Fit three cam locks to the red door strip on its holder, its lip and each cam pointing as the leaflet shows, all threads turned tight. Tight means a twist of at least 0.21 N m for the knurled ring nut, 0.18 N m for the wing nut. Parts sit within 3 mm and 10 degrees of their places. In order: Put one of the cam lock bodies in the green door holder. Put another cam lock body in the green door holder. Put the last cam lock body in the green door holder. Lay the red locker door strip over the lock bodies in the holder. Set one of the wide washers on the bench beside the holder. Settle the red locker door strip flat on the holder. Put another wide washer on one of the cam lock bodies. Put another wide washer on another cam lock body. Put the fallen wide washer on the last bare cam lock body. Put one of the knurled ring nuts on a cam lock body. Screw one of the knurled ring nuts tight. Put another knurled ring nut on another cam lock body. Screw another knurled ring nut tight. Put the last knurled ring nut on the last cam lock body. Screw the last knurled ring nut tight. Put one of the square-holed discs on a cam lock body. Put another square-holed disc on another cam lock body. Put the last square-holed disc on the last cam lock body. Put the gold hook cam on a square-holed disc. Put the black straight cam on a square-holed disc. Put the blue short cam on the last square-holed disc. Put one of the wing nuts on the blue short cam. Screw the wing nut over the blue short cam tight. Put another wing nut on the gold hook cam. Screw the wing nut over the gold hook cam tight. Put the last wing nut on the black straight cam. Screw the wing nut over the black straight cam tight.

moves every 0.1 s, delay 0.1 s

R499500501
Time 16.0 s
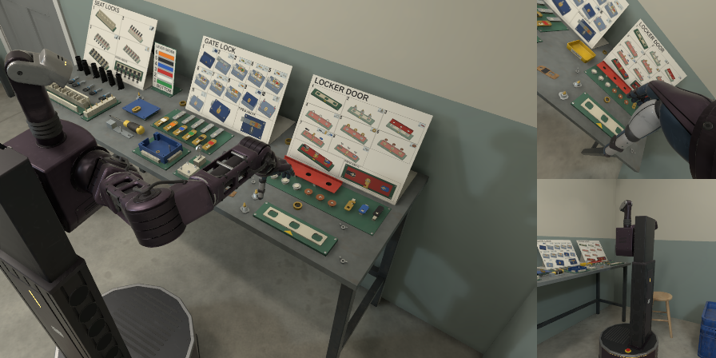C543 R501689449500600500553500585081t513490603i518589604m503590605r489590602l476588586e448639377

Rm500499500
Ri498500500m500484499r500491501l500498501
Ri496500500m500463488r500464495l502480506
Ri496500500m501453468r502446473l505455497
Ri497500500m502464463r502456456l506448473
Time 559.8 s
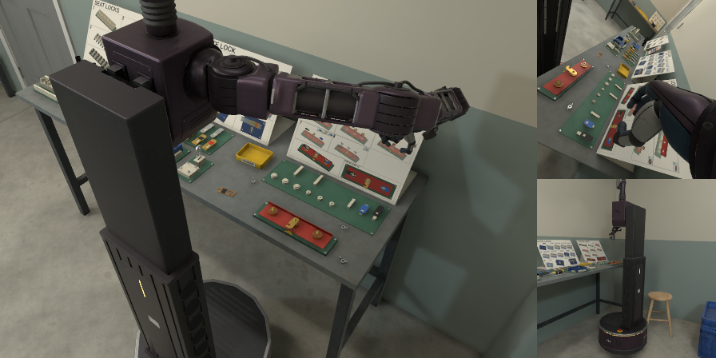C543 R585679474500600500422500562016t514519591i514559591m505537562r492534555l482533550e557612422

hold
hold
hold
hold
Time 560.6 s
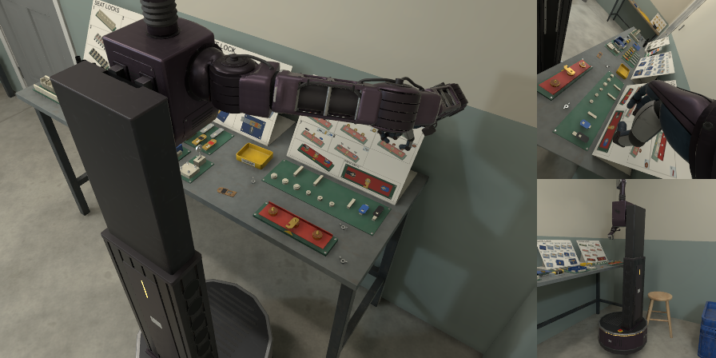C543 R584679474500600500421500562016t514519591i514559591m505537562r492534555l482533550e557612422

R499503500e500504500
R499510500e500510501
R499516500e500516501
R499522500e500520502
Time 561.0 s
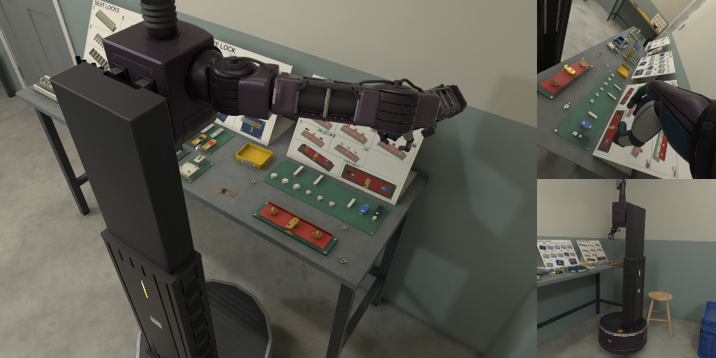C543 R584681474500600500421500562016t514519591i514559591m505537562r492534555l482533550e557615422

R498523501e500523501
R498523501e500523501
R499521500e500521500
R499521500e500522500
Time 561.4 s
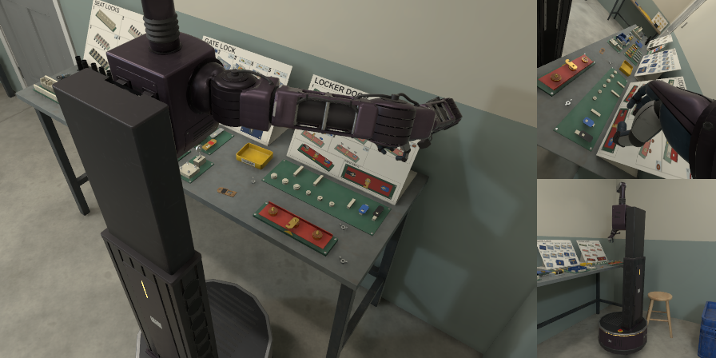C543 R584691474500600500421500562016t514519591i514559591m505537562r492534555l482533550e557624422

R499522500e500524500
R498523500e500525500
R499521500e500523500
R499521500e500523500
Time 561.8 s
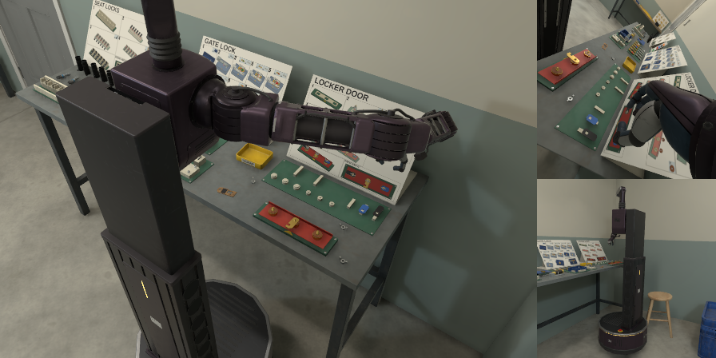C543 R584700474500600500421500562016t514519591i514559591m505537562r492534555l482533550e557633422

R499522500e500524500
R498525500e500525500
R498525500e500525500
R499523500e500525500
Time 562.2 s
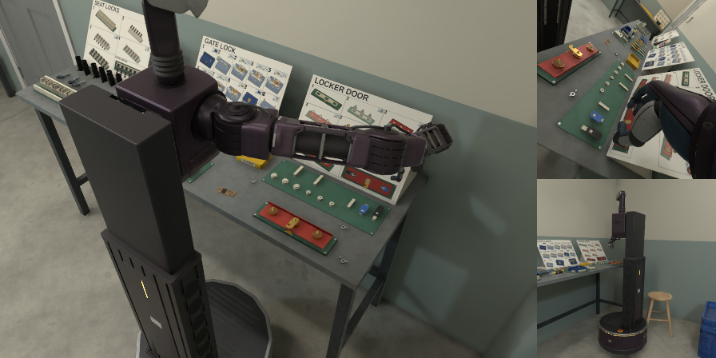C543 R584710474500600500422500562016t514519591i514559591m505537562r492534555l482533550e557643422

R499520500e500524499
R499514500e500519499
R498507500e500510499
Re501503501
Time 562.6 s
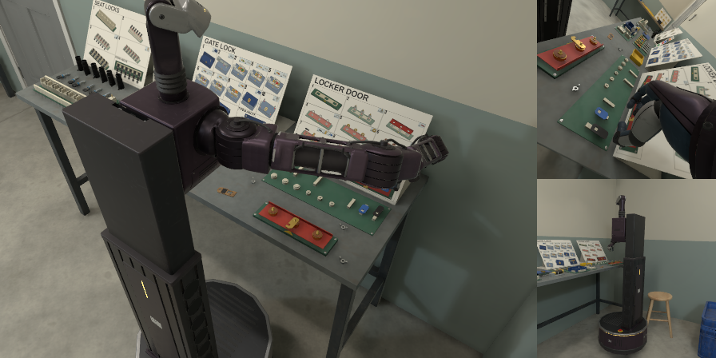C543 R584717474500600500421500562016t514519591i514559591m505537562r492534555l482533550e557650422

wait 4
R499500500
hold
hold
R499504501
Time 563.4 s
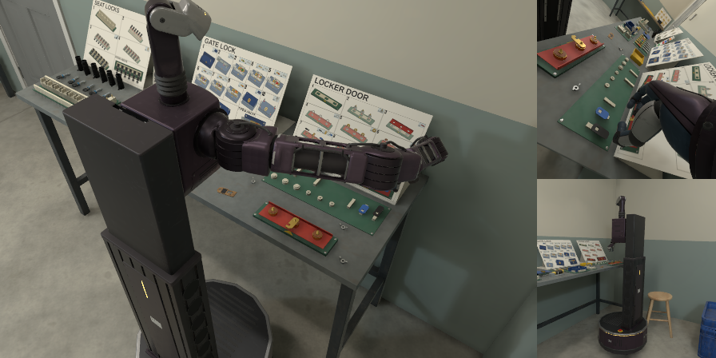C543 R584717474500600500421500562016t514519591i514559591m505537562r492534555l482533550e557650422

R499510501
R500520502
R501529502
R501536503
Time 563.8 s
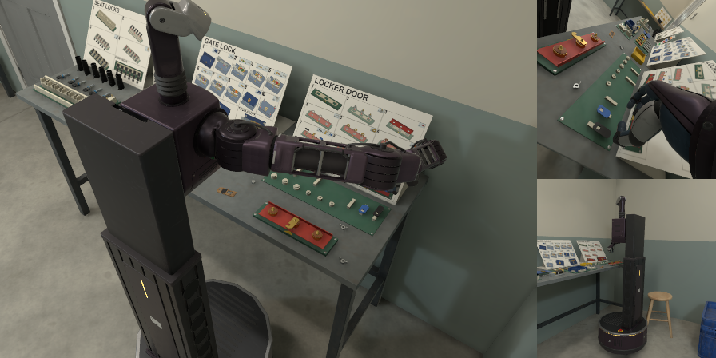C543 R584723475500600500421500562016t514519591i514559591m505537562r492534555l482533550e557654425

R501538503500499500500
R501534503
R501528502
R500518501
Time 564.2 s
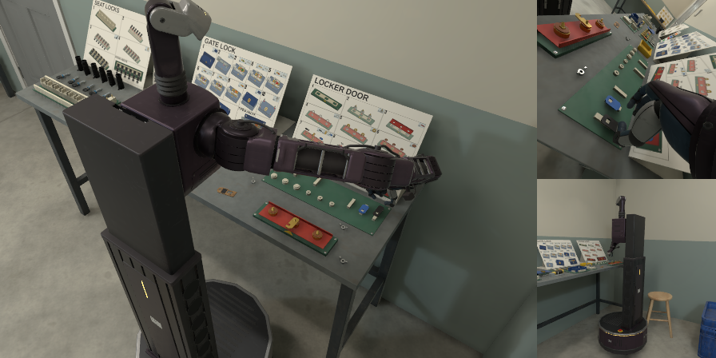C543 R585737476500600500421500561016t514519591i514559591m505537562r492534555l482533550e557663433

R499510501
R499504501
hold
hold
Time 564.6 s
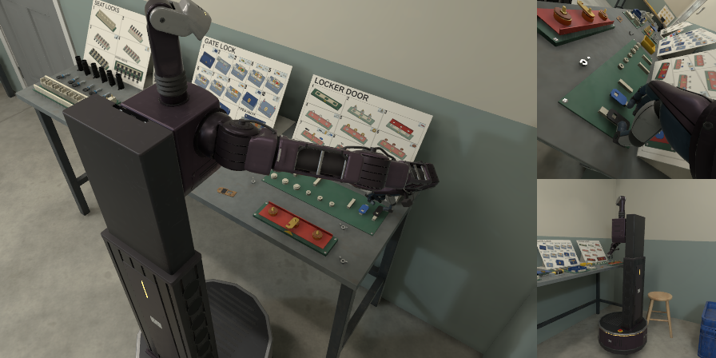C543 R585741476500600500421500561016t514519591i514559591m505537562r492534555l482533550e556665436

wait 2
R498502499
R498505500
R499508500
R499509500
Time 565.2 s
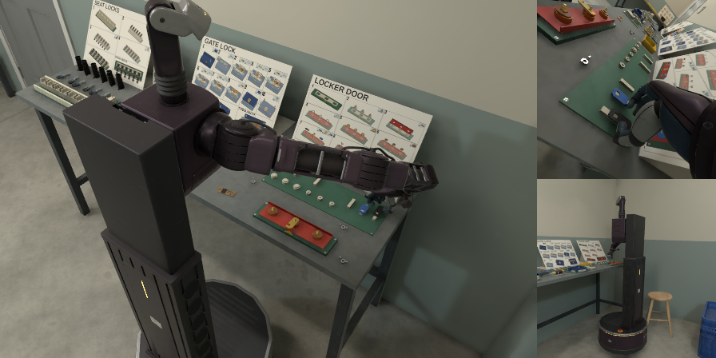C543 R585743476500600500421500561016t514519591i514559591m505537562r492534555l482533550e556666437

R498508500
R498505500
R499502500
hold
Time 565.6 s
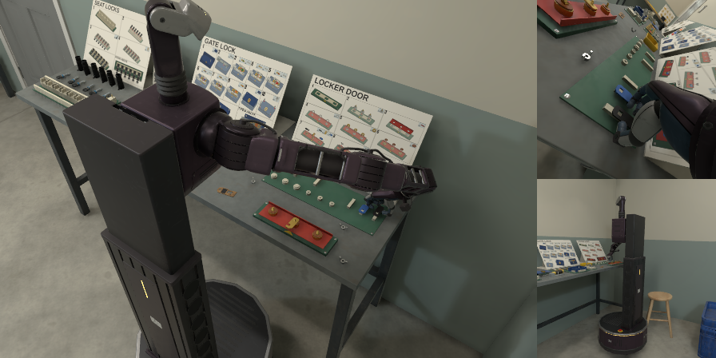C543 R585746476500600500421500561016t514519591i514559591m505537562r492534555l482533550e555668438

hold
hold
Rt500505500i500495500
hold
hold
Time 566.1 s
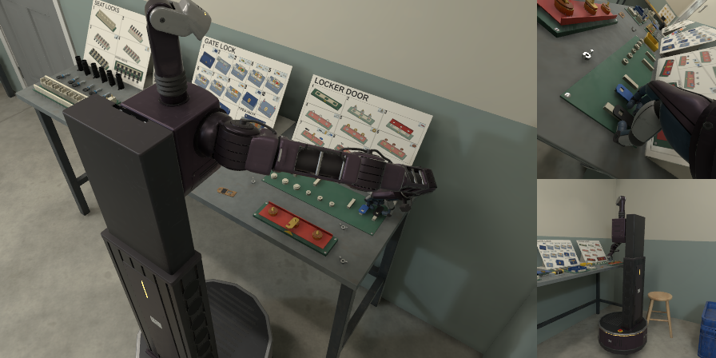C543 R585746476500600500421500561011t514523591i514556592m505537562r492534555l482533550e555668438

Ri500495500
Rt500501500i500495500
Rt500497500i501495500
Rt500498500i500499500
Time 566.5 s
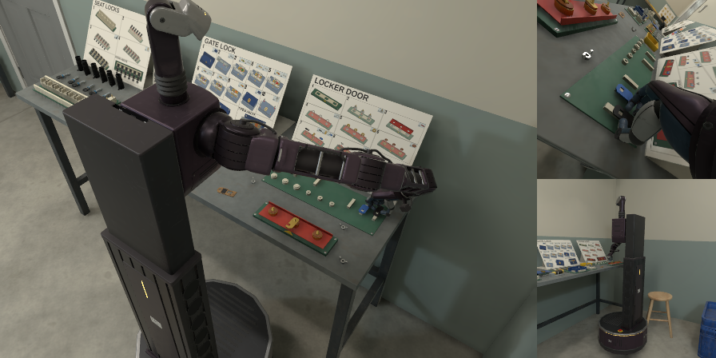C543 R585746476500600500421500561008t514524591i515552592m505537562r492534555l482533550e555668438

Rt500502499i500498499m500500499
Rt501506498i501496498m500500497r500500498l500500498
hold
Ri501495498m500500497r500500497
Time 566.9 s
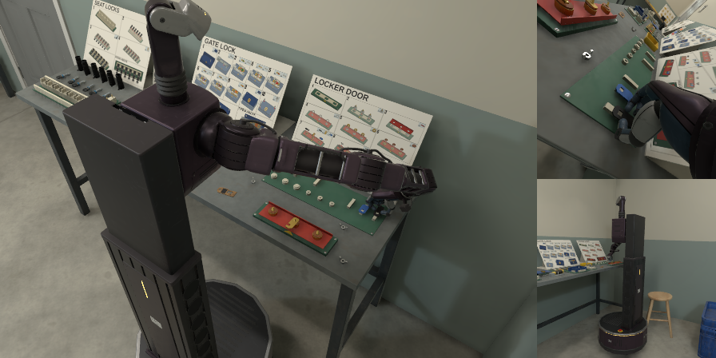C543 R585746476500600500421500561007t514524591i515551592m505537560r492534554l482533548e555668438

Rt501506498i501494497m500500497l501501498
Ri501493497r500500498
Rt500507497m500500497r500500498l501501498
hold
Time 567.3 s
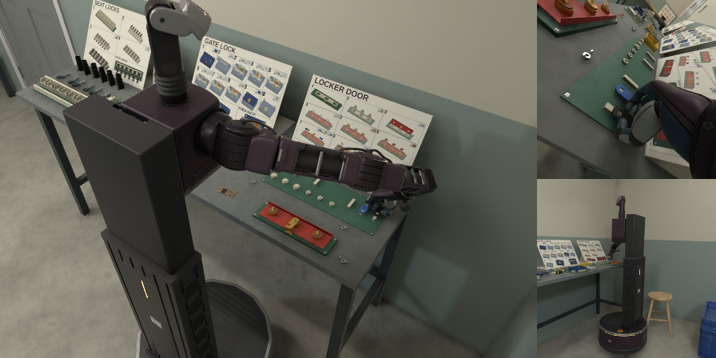C543 R585746476500600500421500561007t515524591i515551592m505537556r492534551l483534546e555668438

R498499500m500500498r500500498l500500498
R498494500m500500498r500500498
R498487500
R494476500500498500500
R485468500500494500500t501507497m500501498r500501498l500501499
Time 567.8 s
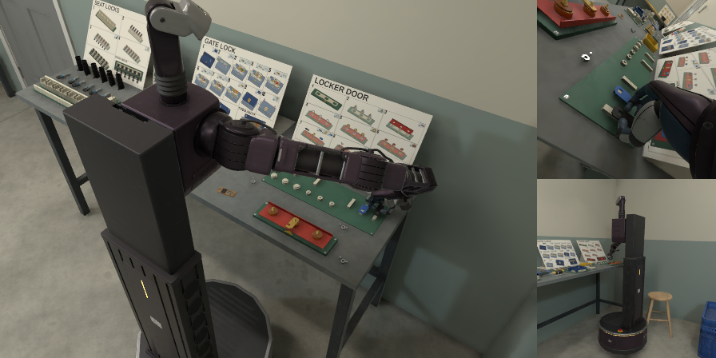C543 R585743476500600500421500561007t514524591i515551592m505537554r492534549l482534544e556664435

R467472499500485500500
R448482498500476500500
R437492498500469501500
R433497499500465501500
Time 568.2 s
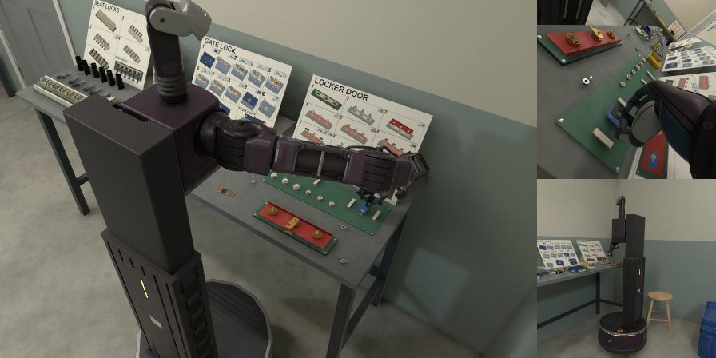C543 R571733476501600500409501541008t515524591i515551592m505538552r492535548l482535543e557656425

R433499499500461501500i501493496r500501499l500501499
R433499499500459501500e502496512
R433500499500458501500e503497521
R432500499500459501500
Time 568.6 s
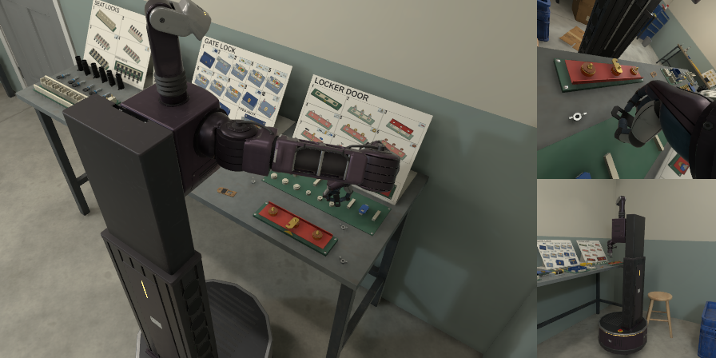C543 R544733476500600500401500489008t515524591i515551592m505538552r492535547l482536543e558654428

R433500498499460501500
R434499498499463500500
R438500499500468500500
R444501499500474501500
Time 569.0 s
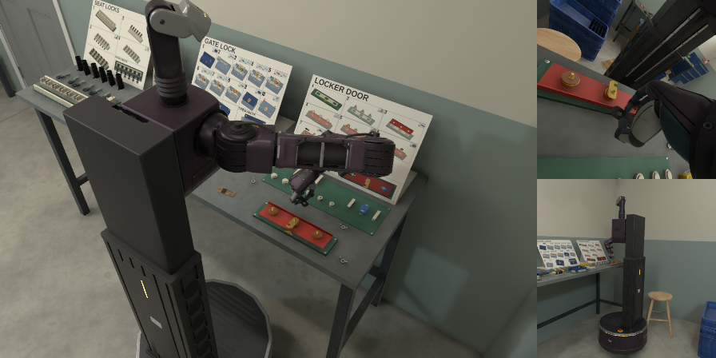C543 R518733476501600500420501440008t515524591i515551592m505538552r492535547l482536542e558656443

R455504499500481501500
R466506499500488501500
R480508499500494501500
R492508499
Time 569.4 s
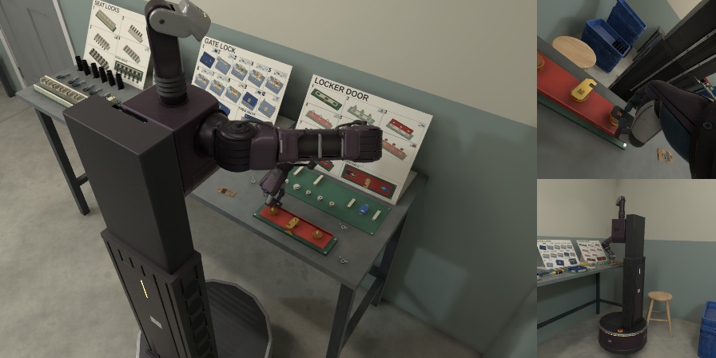C543 R502735476500600500437500423008t515524591i515551592m505538552r492535547l482536542e555660455

R498506500500499500500
hold
R499501501500500500500
hold
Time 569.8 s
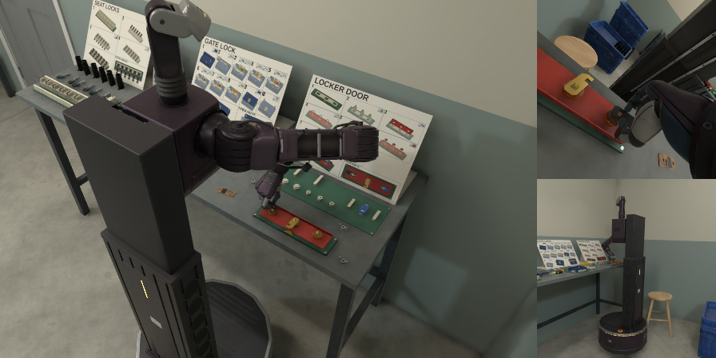C543 R501737475500600500438500422008t515524591i515551592m505538552r492535547l482536542e555662456

hold
R499499500
hold
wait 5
R498501500500500496500
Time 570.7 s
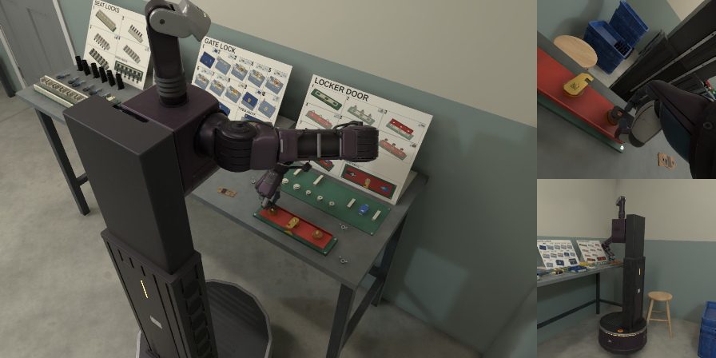C543 R501737475500600500437500422008t515524591i515551592m505538552r492535547l482536542e555662456

R497502501499501491500
R496503501498501489500
R497503501
R499503500
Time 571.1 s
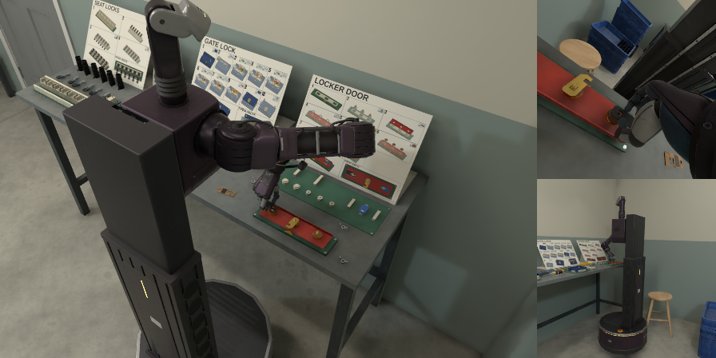C543 R501738476511599498437505422008t515524591i515551592m505538552r492535547l482536542e553662461

R500503499
R499503499
R498503500
R498503501
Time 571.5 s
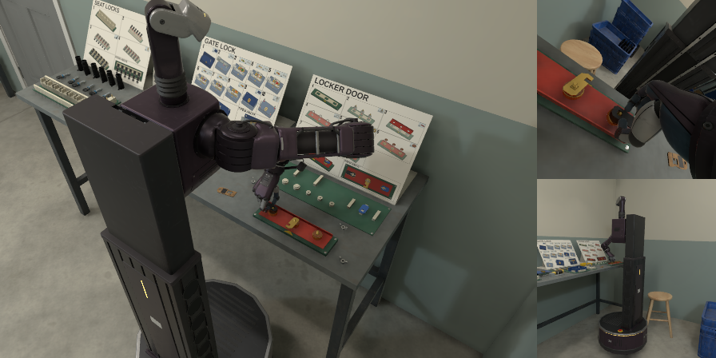C543 R501740475511599498437505422008t515524591i515551592m505538552r492535547l482536542e553663461

R498503500
hold
R500501501
hold
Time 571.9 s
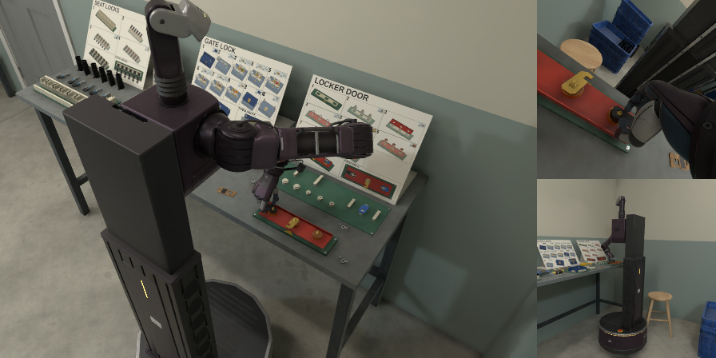C543 R501740476511599498437505422008t515524591i515551592m505538552r492535547l482536542e553663461

R498500500
R498500500
R499501501
hold
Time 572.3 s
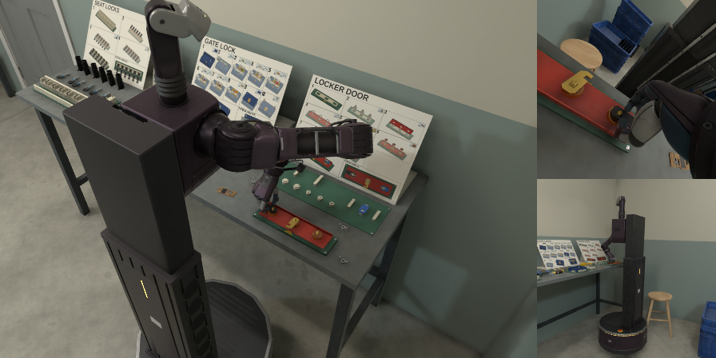C543 R501741476511599498437505422008t515524591i515551592m505538552r492535547l482536542e553664461

R499501500
hold
R500501500
hold
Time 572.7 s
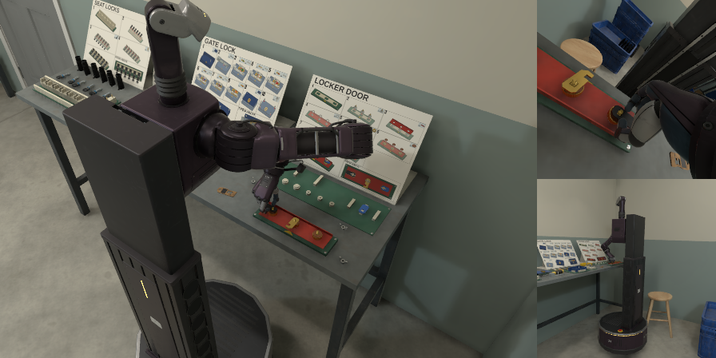C543 R501741476511599498437505422008t515524591i515551592m505538552r492535547l482536542e553664461

R500500499
hold
R499500500
hold
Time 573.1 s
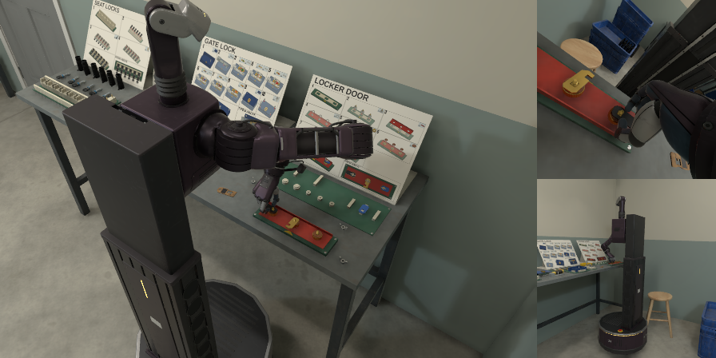C543 R501741475511599498437505422008t515524591i515551592m505538552r492535547l482536542e553664461

hold
hold
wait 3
Rt500504498i501497499
Rt501500500i500499500
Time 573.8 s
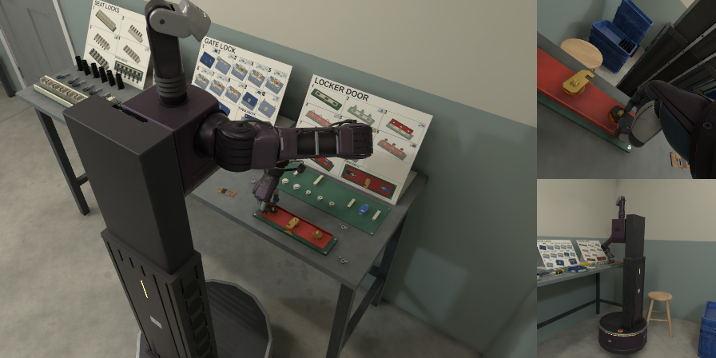C543 R501741475511599498437505422008t515524591i515551592m505538552r492535547l482536542e553664461

Rt500498500i500502500
Rt499495501i499505500
Rt499493501i499509500m500499502r500500501l500499501
Rt499497500i499507500m500499505r500499505l501498503
